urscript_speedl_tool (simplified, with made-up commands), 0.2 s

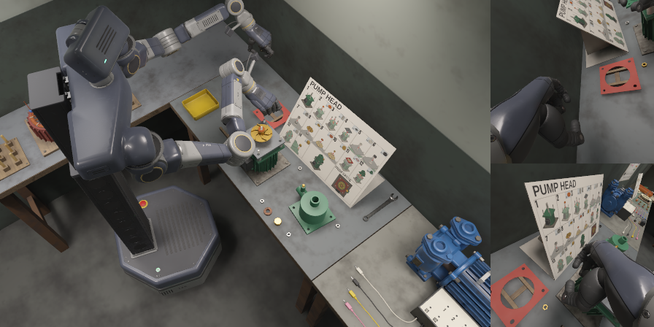R 51 1277 1024, 14 97 20, 83 0 -56, 13, tips 17 27 107, 18 67 108, 6 43 74, -10 40 66, -22 39 60. L 24 1269 1290, 2 100 2, -89 1 46, 21, tips 16 -22 107, 17 -72 108, 6 -43 74, -10 -40 66, -22 -39 60. Base. Camera 1466, -3 86 52, 100 3 0

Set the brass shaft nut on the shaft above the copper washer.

right: speedl(in_tool([-0.016, -0.152, 0.141, -0.11, 0.05, 0.47]), a=5)
right: rq_move(221)
right: set_thumb([0.000, 0.000, 0.000])
right: set_index([0.000, 0.000, 0.000])
right: set_middle([0.000, 0.000, 0.000])
right: set_ring([0.000, 0.000, 0.000])
right: set_little([0.000, 0.000, 0.000])
left: speedl(in_tool([0.000, 0.000, 0.000, 0.00, 0.00, 0.00]), a=5)
left: rq_move(197)
left: set_thumb([0.000, 0.000, 0.000])
left: set_index([0.000, 0.000, 0.000])
left: set_middle([0.000, 0.000, 0.000])
left: set_ring([0.000, 0.000, 0.000])
left: set_little([0.000, 0.000, 0.000])
set_base([0.000, 0.000, 0.00])
